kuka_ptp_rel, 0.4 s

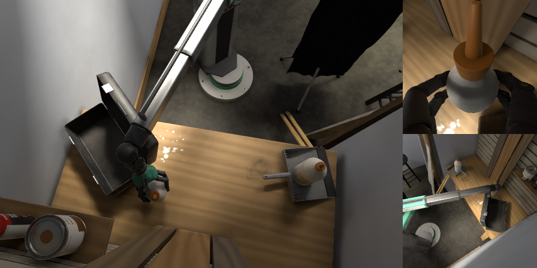R joints 61 300 300 29 -75 32, 702 -947 193, 53 1 -85, -11 -99 -8, 69, tips 18 -39 146, 18 46 147, -18 49 147, -18 -41 147. Torso joints 968. Camera 909 -852 1336, -25 16 -95, 57 82 -2

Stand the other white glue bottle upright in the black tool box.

PTP_REL {A1 4.28, A2 -13.7, A3 -13.7, A4 14.84, A5 8.16, A6 -7.76}
GRIP(54.9)
SET_thumb({thumb_x 0.0, thumb_y -1.1, thumb_z 1.3})
SET_index({index_x -1.0, index_y 0.2, index_z -0.1})
SET_torso({t1 -1.2})
